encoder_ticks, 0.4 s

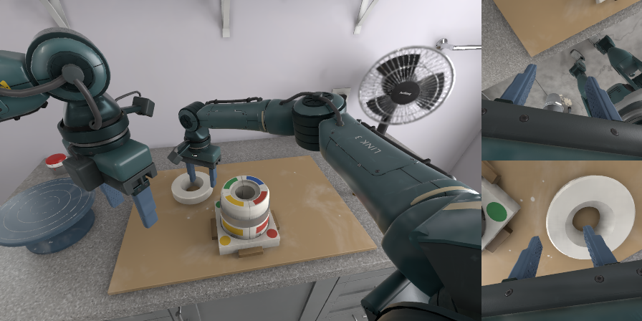R joints 90 24 -104 57 98 -78 -98, 598 -196 73, 0 1 -100, 77 64 0, 59. L joints 103 13 -84 97 -76 98 -155, 390 -13 256, 0 0 -100, -87 -50 0, 69. Torso joints 485. Base. Camera 105 -44 518, 70 -40 -59, -50 -87 0
3067,2321,859,2699,3164,1166,938,59,3217,2199,1097,3154,1180,3160,289,69,485,0,0,2048

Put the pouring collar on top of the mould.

3018,2309,860,2671,3144,1203,933,54,3217,2200,1097,3155,1180,3160,290,69,485,0,0,2048
